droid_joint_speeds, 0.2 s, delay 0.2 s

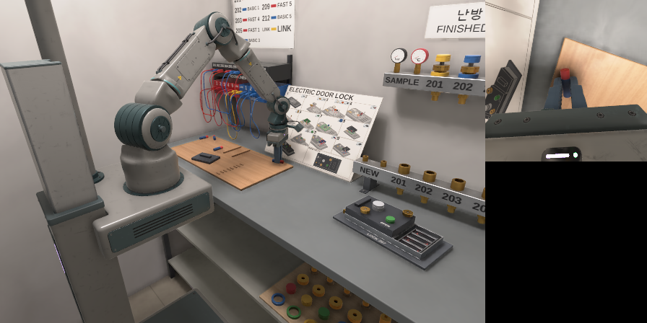R joints -20 51 -22 98 28 37 49, 594 38 25, 0 0 -100, -92 -39 0, 13. Torso joints 544. Base. Camera -220 -750 511, 57 72 -40, 77 -64 -5

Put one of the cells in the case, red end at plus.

[0.22, -0.25, 0.07, 0.12, -0.17, 0.02, -0.49, 0.91, 0.000, 0.000, 0.000, 0.00]
